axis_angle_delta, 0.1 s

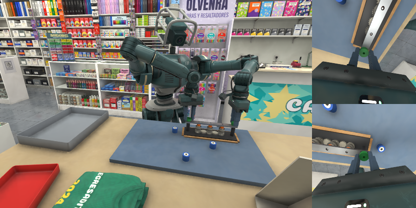R 402 -71 105, 0 -1 -100, -17 -99 1, 26. L 515 112 105, 0 0 -100, -92 40 0, 27. Base. Camera 1043 -482 454, -88 32 -35, 34 94 1

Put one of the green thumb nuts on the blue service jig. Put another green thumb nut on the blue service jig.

right position: 0.0 0.0 0.0; gripper: 0.0
left position: 0.0 0.0 0.0; rotation: -0.10 0.07 0.99 0.1; gripper: 0.0
base: 0.0 0.0 0.0
